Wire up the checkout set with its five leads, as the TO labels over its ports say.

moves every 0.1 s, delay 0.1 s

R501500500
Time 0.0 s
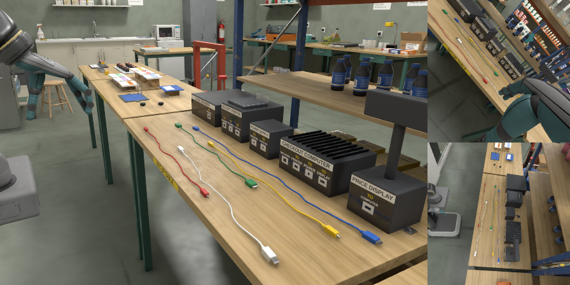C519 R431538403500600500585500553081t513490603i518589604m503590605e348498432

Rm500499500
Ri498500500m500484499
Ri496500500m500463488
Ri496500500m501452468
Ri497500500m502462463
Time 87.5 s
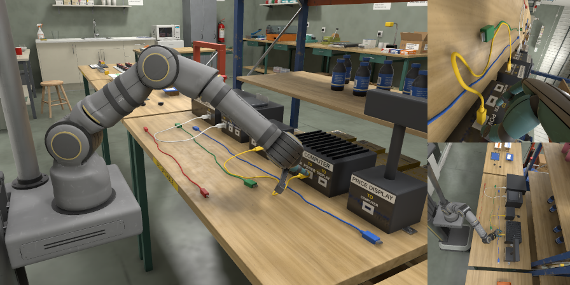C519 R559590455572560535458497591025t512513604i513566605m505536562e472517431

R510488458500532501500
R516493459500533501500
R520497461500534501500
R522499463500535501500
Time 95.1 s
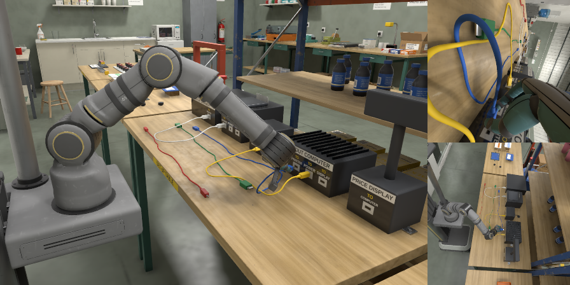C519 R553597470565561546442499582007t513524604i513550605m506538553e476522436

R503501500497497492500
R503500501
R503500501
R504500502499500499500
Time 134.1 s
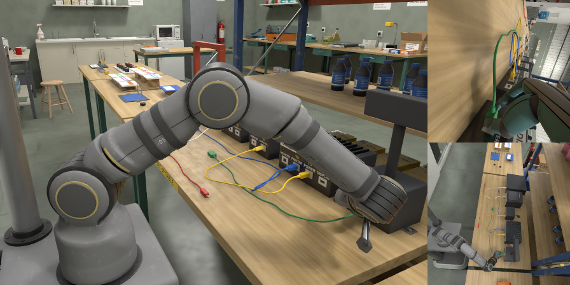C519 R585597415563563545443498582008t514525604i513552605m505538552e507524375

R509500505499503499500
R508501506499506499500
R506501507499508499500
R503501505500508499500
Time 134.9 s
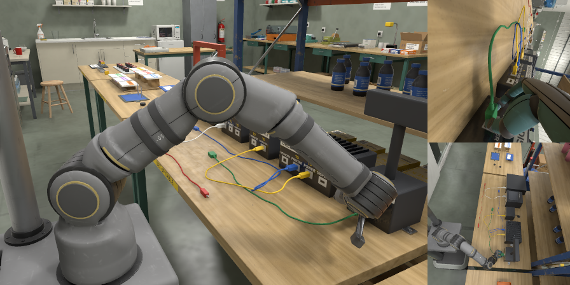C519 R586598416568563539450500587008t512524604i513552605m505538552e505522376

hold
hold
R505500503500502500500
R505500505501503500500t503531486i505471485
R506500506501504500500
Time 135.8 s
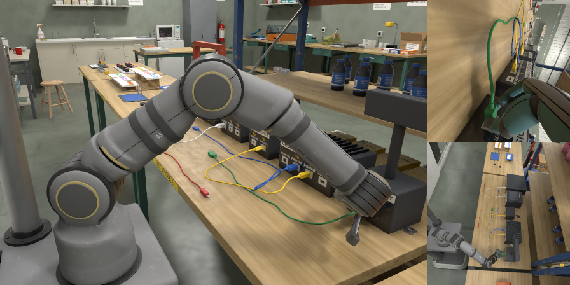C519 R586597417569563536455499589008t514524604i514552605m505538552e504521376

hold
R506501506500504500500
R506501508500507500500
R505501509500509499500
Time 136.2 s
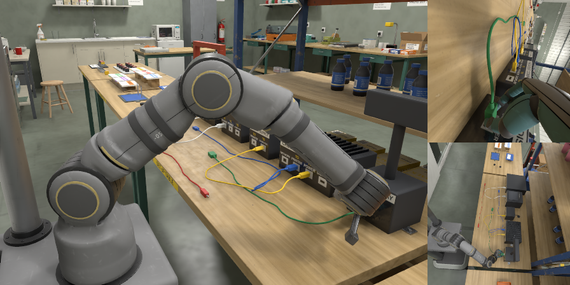C519 R586597417569563535456499590008t514524604i514552605m505538552e504520377

R506500508t502530486
R507501504500499499500
R507500499500491500500
R508500497500487500500
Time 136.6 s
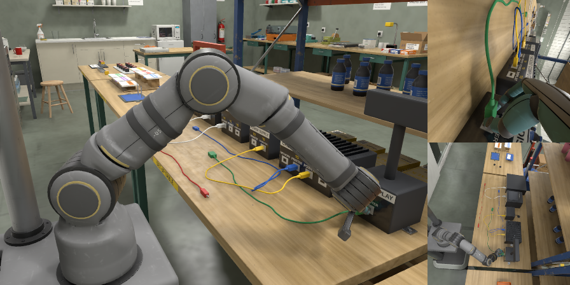C519 R587597418572563531461499592008t516524604i514552605m505538552e503519377

R508501497500488500500
R506501499500495500500e507508495
R505501502500502500500
R504501503500505500500t498527488i505469484
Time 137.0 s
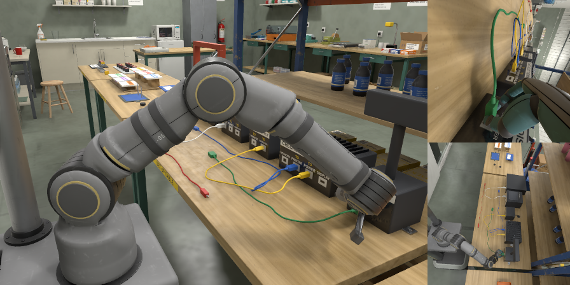C519 R587597417568563538452499587007t517526604i514553605m505538552e505522376

hold
hold
hold
hold
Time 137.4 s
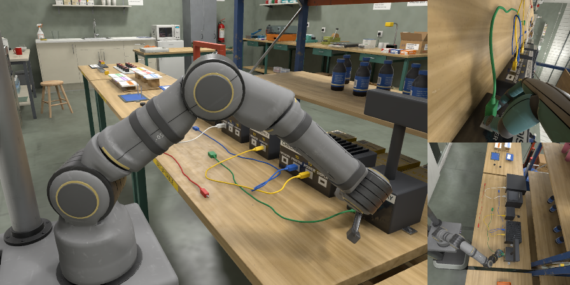C519 R587597418569563535455499589008t516526604i514553605m505538552e504521376

R506501501499498499500
R508501500498496498500
R509501500497494498500
R510501499497493498500
hold
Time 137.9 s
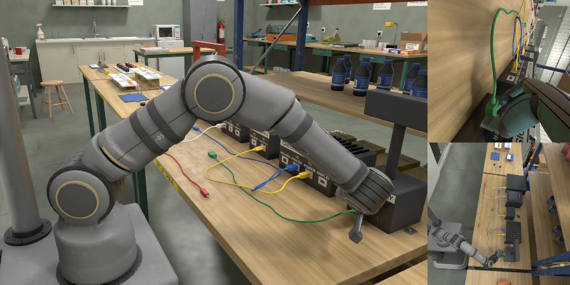C519 R587597417568563537451501587008t517526604i514553605m505538552e505522376

Rt500528487
hold
hold
hold
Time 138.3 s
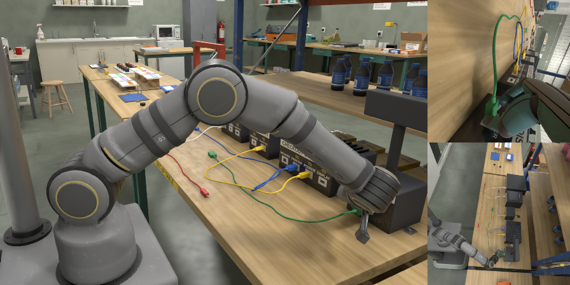C519 R588597417567563539448503585007t518527603i514554605m505538552e506523376

R508500501499500499500
R509499501499499499500
R509498501
R509499501499498499500
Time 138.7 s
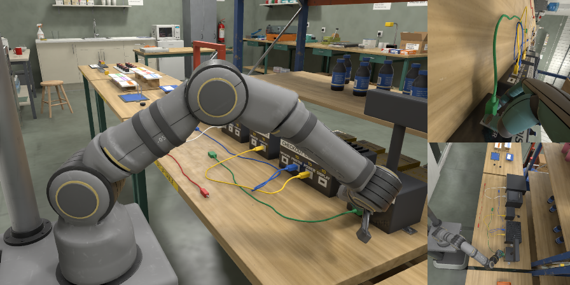C519 R588597417567563539447504585007t519527603i514554606m505538552e506523376

R509502501
R509505501
R509506501500499499500
R509506501500499499500
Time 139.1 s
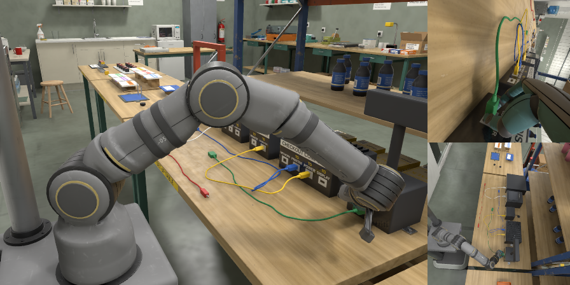C519 R589597417566563540446504584006t519528603i513555606m505538552e507524377

R507503500
R507500500
hold
hold
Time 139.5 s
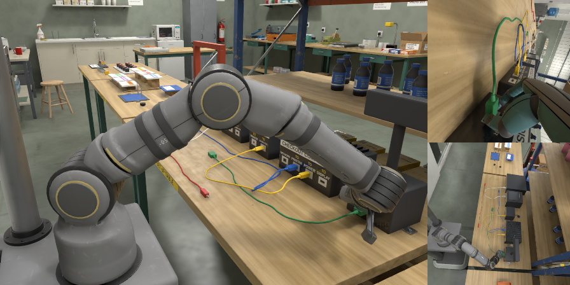C519 R589597417566563541445504583006t518528603i513555606m505538552e507525377

hold
hold
R503501500t499520492i504474489
R500500500t499507498i501491498
Rt500499500i500501500
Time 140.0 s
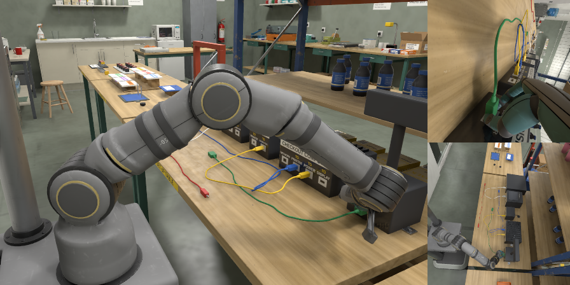C519 R589597417566563541445504583007t518527603i513555606m505538552e507524377

Rt500499500i500501500
Rt500498500i500501500
R500500500t500498500i500501500
Rt499494500i500505499m500499501
Rt497489501i500509499m500499505
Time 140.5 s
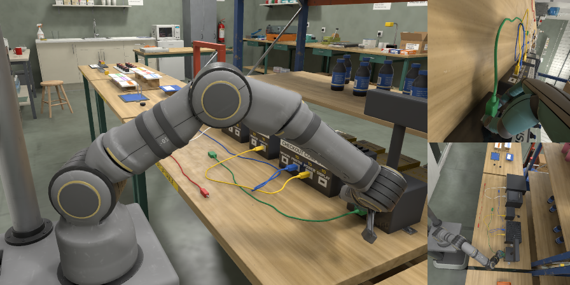C519 R589597417567563540445505583011t518524603i513558606m505538552e507524377

Rt496491501i500507499m500498506
Rt496494501i500504500m500499507
R498498499t496495501i500502500m500500505
R491492495t496492500i500503500m500500504
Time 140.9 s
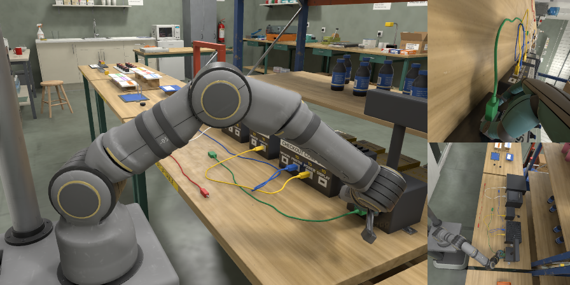C519 R589597417567563540445505583022t516516604i513565605m505536559e507524376

R482485493499501501500t496492500
R470477492497505505500t498495500
R461473498495510509500t500499500
R454473510493516515500
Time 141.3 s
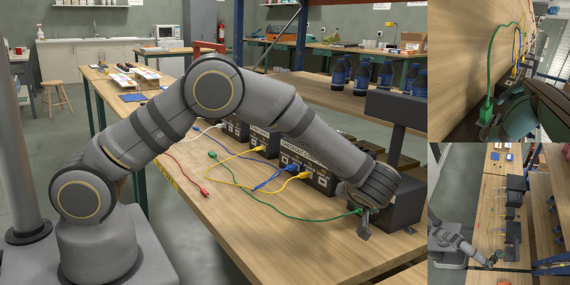C519 R583593415566565538447505585031t512509604i513568605m505536562e500516377

R452477522492520519500t501502500
R454484534492523522500
R458490541492524524500t500501500
R463495544494525524500
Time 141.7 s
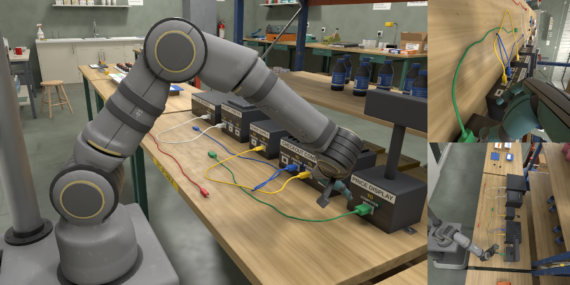C519 R569587421559579519464504593030t513510604i513568605m505536562e486505382

R467497545495525525500
R470498544497525525500
R472499543499525526500
R473499541501526526500
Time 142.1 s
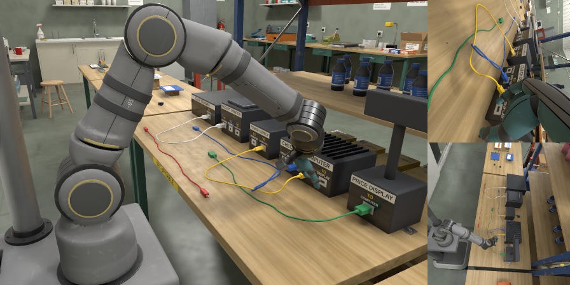C519 R558586434539592502488503599030t513510604i513568605m505536562e480503387

R474499540502526526500
R474500539504526525500
R474500538505525525500
R474501537507525525500
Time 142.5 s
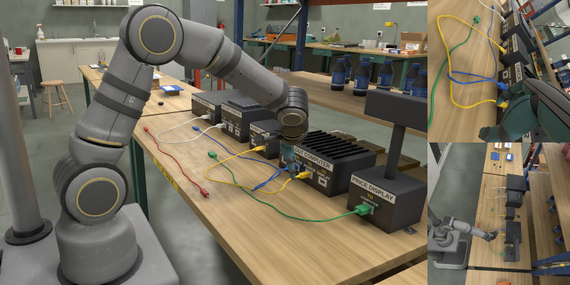C519 R549586446514599496514502599030t513510604i513568605m505536562e479504392

R474501537509525525500
R475501537511525524500
R475500536512525523500
R474501535513525522500
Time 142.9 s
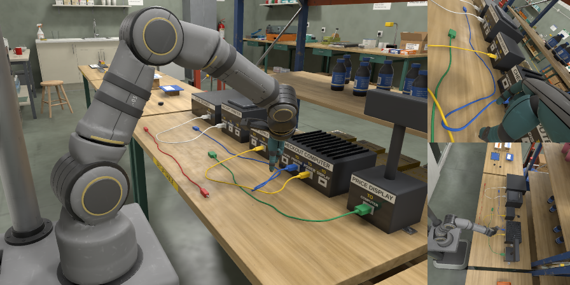C519 R540587457488599505539500592030t513510604i513568605m505536562e478504395

R473501536514525521500
R472502536516525520500
R471502537517525519500
R470503538519525518500
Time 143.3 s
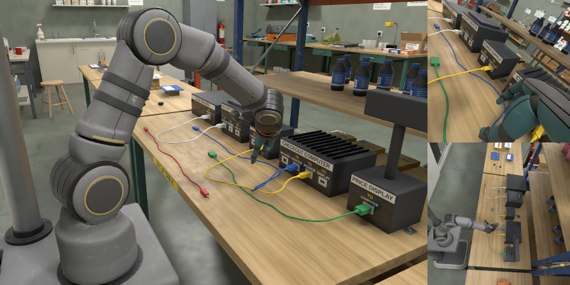C519 R531587469471592524562499579030t513510604i513568605m505536562e477504396

R469504539519525516500
R468506539520524515500
R467509539520524514500
R468511538519522512500
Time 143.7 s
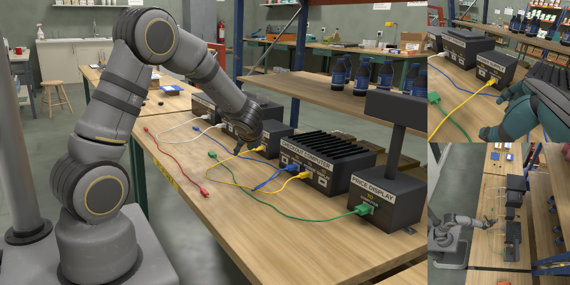C519 R522588482465579550580497560030t513510604i513568605m505536562e476504398

R470513536518521510500
R474513532515518507500
R478513528513516505500
R482511523510513503500
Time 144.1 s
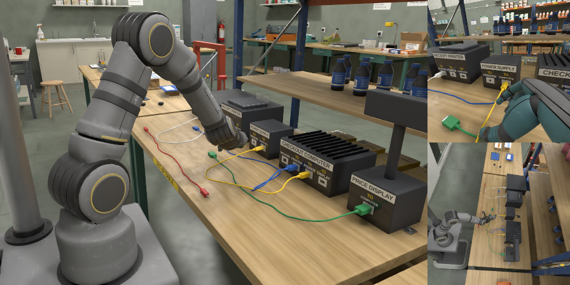C519 R512591493469565570591497542030t513510604i513568605m505536562e472507405

R486509518508510503500
R491505511
R496503505503503501500
hold
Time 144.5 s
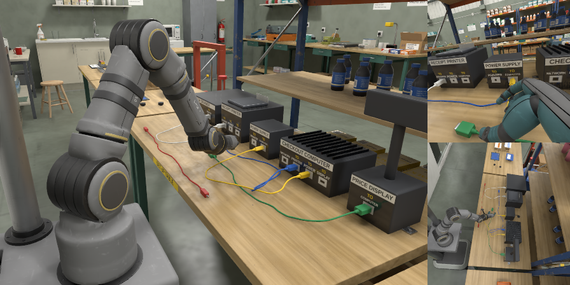C519 R508594499475558577594497533030t513510604i513568605m505536562e470509410

hold
R501499500
hold
B500502500
B500511500
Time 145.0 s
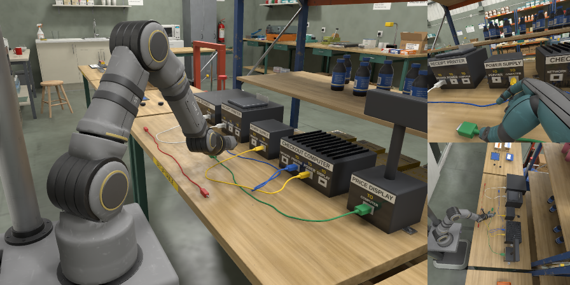C519 R507594500475558578595497532030t513510604i513568605m505536562e470509411

B499525500
B499536500
B499535499
B499522499
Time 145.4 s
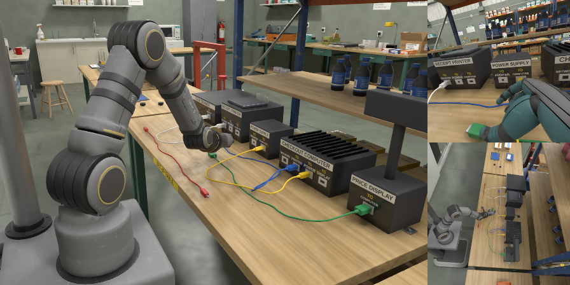C519 R503594508475558578595497532030t513510604i513568605m505536562e464509421

hold
hold
hold
hold
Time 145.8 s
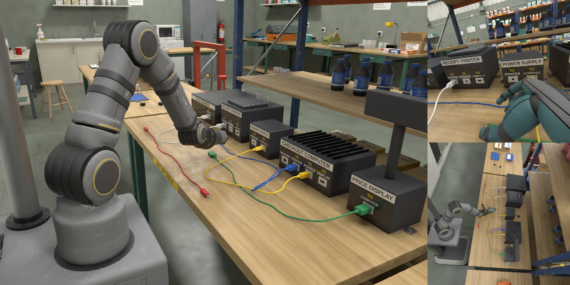C519 R501593511475557578595497532030t513510604i513568605m505536562e463509422

hold
hold
R501507499t500501500i500499500
R502514499t500505500i500495500
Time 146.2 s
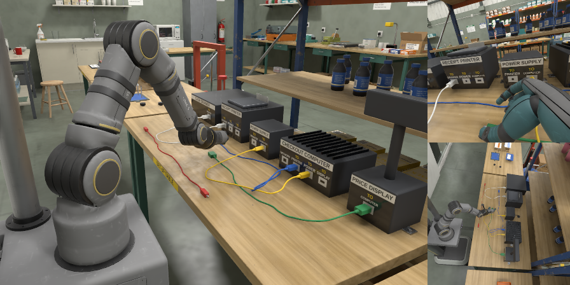C519 R501594511475558578595497532029t513510604i513568605m505536562e463509422

R502522499
R502525499t500505500i500495500
R501524499t500504500i500496500
R501521499t500504500i500496500
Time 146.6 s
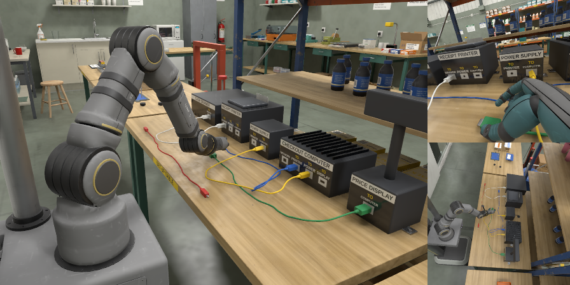C519 R501601511475558578595497532021t513515604i513563605m505536562e466513426

R501515499t500504500i500496500
R501511499t500504500i500496500
Rt500504500i500496500
Rt500504500i500496500
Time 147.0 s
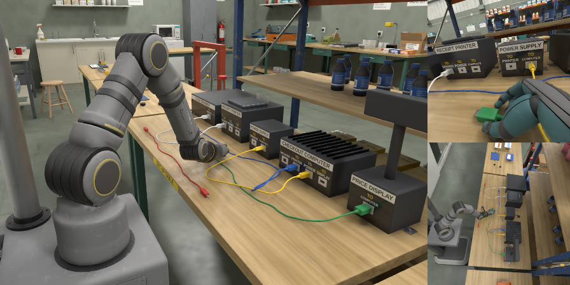C519 R502605511475558578595497532015t514520604i513558605m505536562e467515429

Rt499504500i500496500
Rt499504500i500496500
Rt499505500i500496500
Rt498502500i500498500
Rt499509498i501492498m500500499
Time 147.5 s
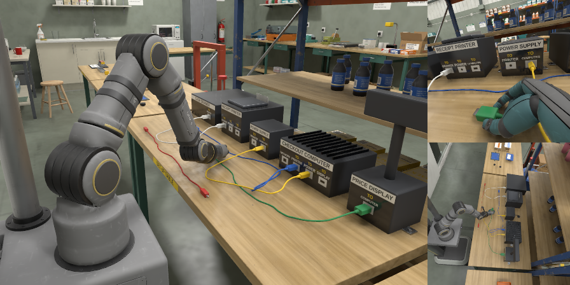C519 R502605511475558578595497532011t515522605i513554606m505536562e467515429

Rt500517494i503484494m500500498
R501498500t501524490i504477490m500500497
R501489500500501500500t500520492i503481492
R502477498500503500500t499512496i501489496m500500497
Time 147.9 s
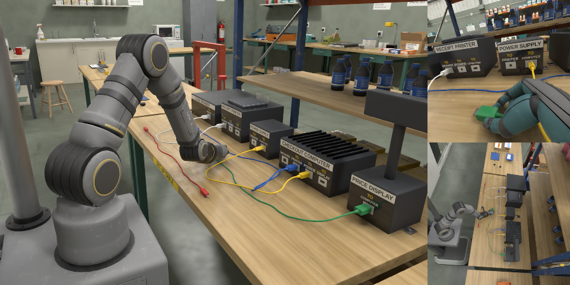C519 R502605511475558578595497532008t514524604i513553605m506536560e467515428

R506463491500509500500t499509498i501491498
R512456481500515500500i501491497m500500497
R522459466500522500500t500509498
R531467453501528501500m500500497
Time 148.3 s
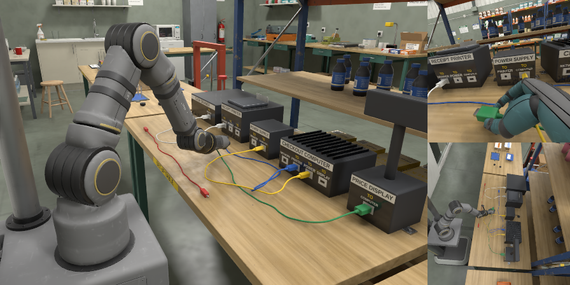C519 R505593507485558580598497520009t513523604i513553605m506536557e461508422

R538479444500532501500t501513496i502489496
R541489441500535501500t501515495i502487495m500500498
R541495441500536500500t502518494i503484494m500501498
R541498443500537500500t502519493i503482493
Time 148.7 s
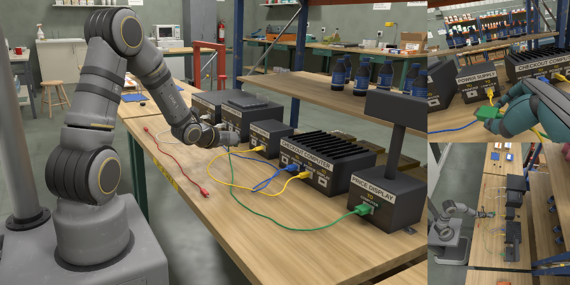C519 R517588491512557581599498487008t513524604i513553605m506537554e457503415

R540500444500537500500t502521492i503480492e492500502
R539500445499537500500t502522492i504479491
R539500445499537500500
R540500445499537500500t501523491i504478491
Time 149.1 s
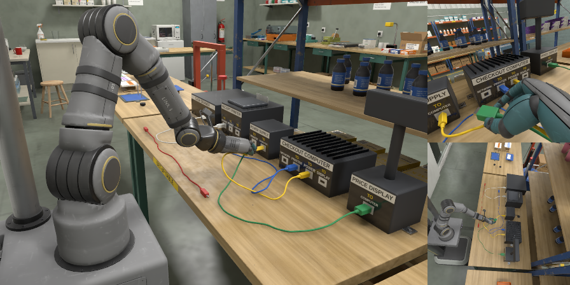C519 R530588474541557571587498451008t514524604i513553605m506537553e455503415

R541500444499537500500
R543501444499537500500
R545503445500536500500t502521493i500480492
R547506448500534500500t502514496i498486495m500501499
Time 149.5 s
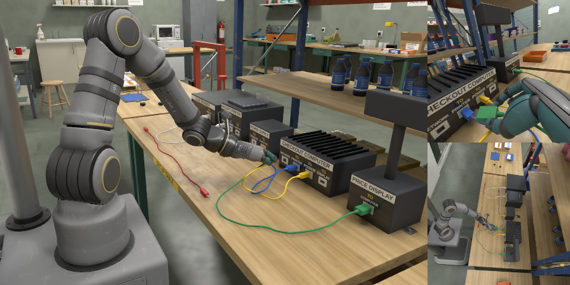C519 R543588457564558550563497422008t511525604i515553605m506537553e457505419

R548512457500530500500t503509498i499490497
R546518469500524500500t502511497i502489497
R539521483500518500500
R531522495500512500500
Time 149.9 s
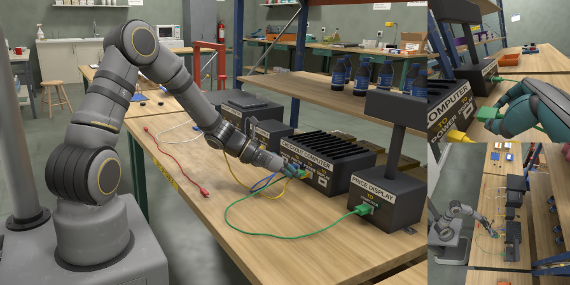C519 R558592446576558530539497408010t512524604i513553605m506538552e465512426

R522518501
R515514504
hold
hold
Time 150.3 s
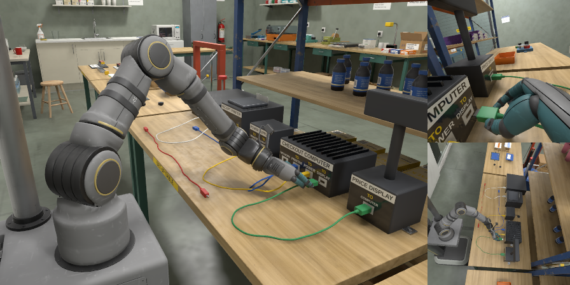C519 R564597446578558526533497406010t512524604i513554605m506538552e469518430

hold
hold
R502501500502501501500
R504501502504503501500
R505501502
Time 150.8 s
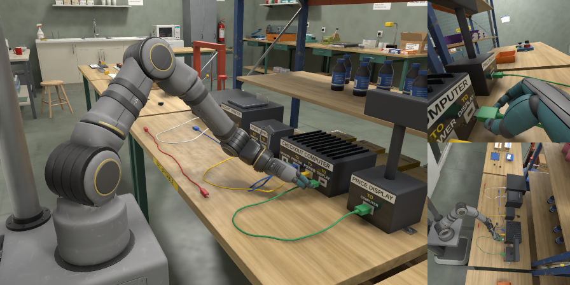C519 R564598447578558526533499405010t512524604i513554605m506538552e470519430

R505500502504503501500
R504500501
R504499502
R504499502
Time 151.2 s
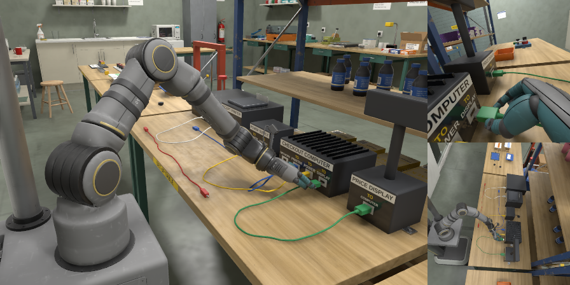C519 R565598447578557526530502405010t512524604i513554605m506538552e471519430

R505499502
R505500502
R506500502
R506500503
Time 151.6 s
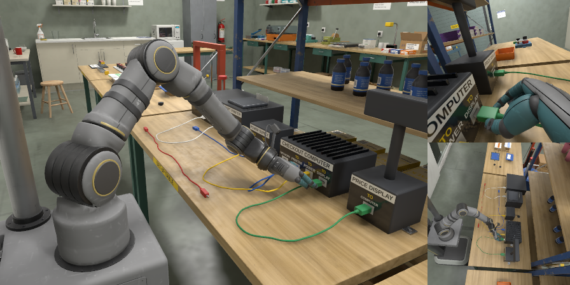C519 R566598448578557526530502405009t512524604i513554605m506538552e472520430

R506500503t502514497i502486496
R505500503t503516496i503484495
R504500502t504518494i503482493
Rt504520493i504479492
